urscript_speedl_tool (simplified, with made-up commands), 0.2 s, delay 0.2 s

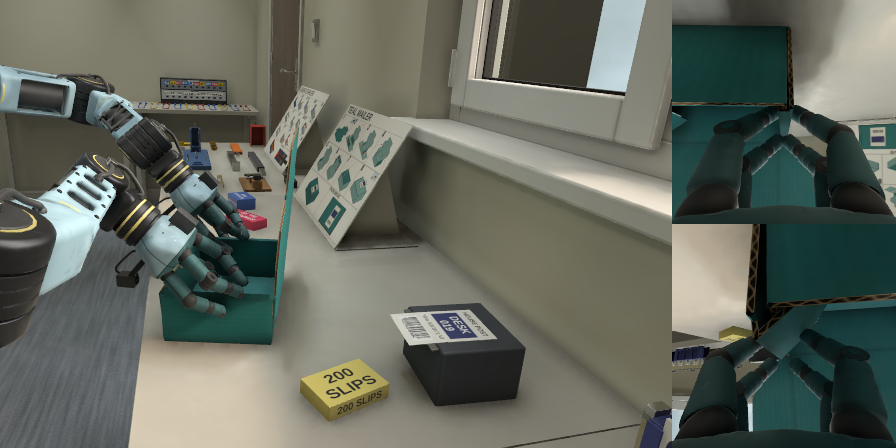R -130 319 648, 77 64 3, 1 -5 100, 27, tips 19 -19 131, 19 24 132, -19 14 131, -19 -15 131. L -162 326 872, 67 74 1, -2 0 100, 6, tips 19 11 131, 19 -10 131, -19 -7 130, -19 5 130. Base. Camera 397, 2 31 95, 100 -6 0

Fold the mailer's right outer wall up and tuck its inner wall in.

right: speedl(in_tool([0.003, 0.001, 0.003, 0.02, -0.06, -0.11]), a=5)
right: rq_move(199)
right: set_thumb([0.000, 0.000, 0.000])
right: set_index([0.000, 0.000, 0.000])
right: set_middle([0.000, -0.015, 0.000])
right: set_ring([0.000, 0.023, 0.000])
left: speedl(in_tool([0.000, 0.000, 0.000, 0.00, 0.00, 0.00]), a=5)
left: rq_move(255)
left: set_thumb([0.000, 0.000, 0.000])
left: set_index([0.000, -0.005, -0.005])
left: set_middle([0.000, 0.000, 0.000])
left: set_ring([0.000, 0.000, 0.000])
set_base([0.000, 0.000, 0.00])
